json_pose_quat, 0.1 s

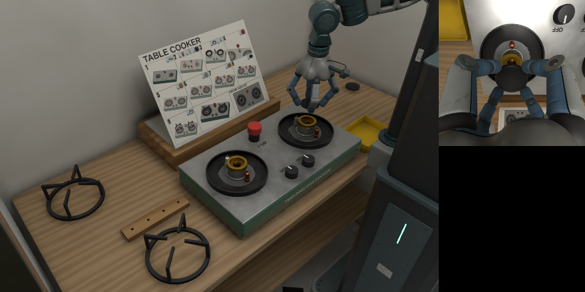R -166 399 195, 0 0 -100, -71 70 0, 53, tips 0 -36 157, 36 0 157, 0 35 157, -36 0 157. Base. Camera -993 -183 832, 48 60 -64, 77 -64 -2
{"arm": {"position": [-0.166, 0.399, 0.195], "rotation": [0.000, 0.384, -0.923, 0.000], "gripper": 0.053, "thumb": [0.000, -0.036, 0.157], "index": [0.036, 0.000, 0.157], "middle": [0.000, 0.035, 0.157], "ring": [-0.036, 0.000, 0.157]}, "base": [0.000, 0.000, 0.000]}

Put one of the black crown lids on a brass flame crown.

{"arm": {"position": [-0.166, 0.399, 0.183], "gripper": 0.038, "thumb": [0.000, -0.030, 0.155], "index": [0.023, 0.000, 0.153], "middle": [0.000, 0.023, 0.153], "ring": [-0.023, 0.000, 0.153]}}
